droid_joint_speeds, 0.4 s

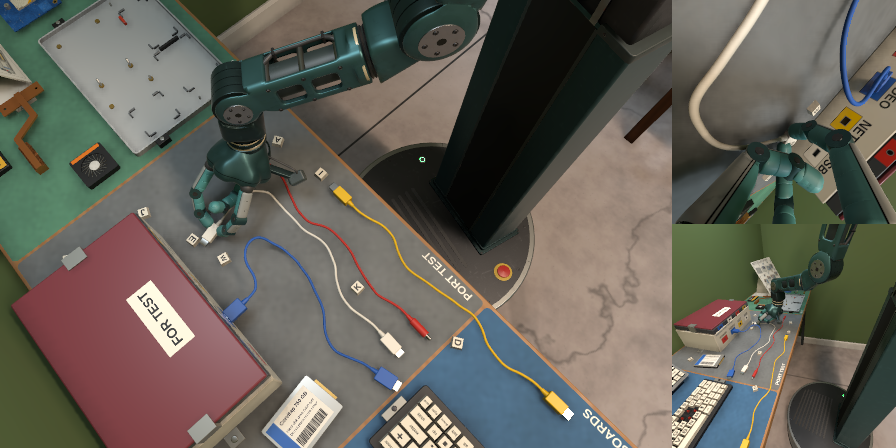R joints 21 6 69 6 -71 -49, 482 -59 812, 65 32 -68, 62 30 73, 24, tips 0 30 106, 13 8 151, -14 8 151. Torso joints 823. Base. Camera 444 300 1594, -15 -31 -94, -87 50 -3

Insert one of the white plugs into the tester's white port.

[-0.26, -0.02, 0.28, -0.10, -0.20, 0.87, 0.94, 0.000, 0.000, 0.000, 0.000, 0.000, 0.000, 0.000, 0.000, 0.000, 0.000, 0.000, 0.000, 0.000]
